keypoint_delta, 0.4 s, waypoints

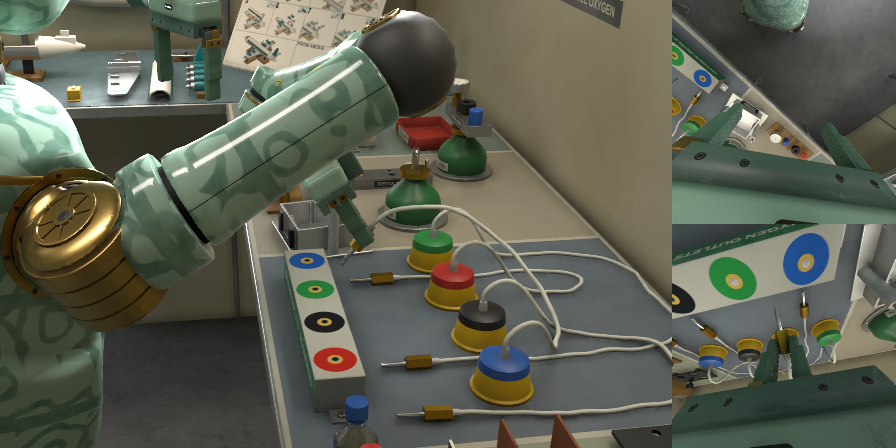R 41 486 1024, 51 86 9, -17 -1 99, 16. L -202 342 1207, 0 100 0, -67 0 74, 110. Base. Camera 590, 1 42 91, 100 -2 0

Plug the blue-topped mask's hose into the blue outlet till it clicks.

R417526513572426527578427495 L500500500500500500500500500 B500500500
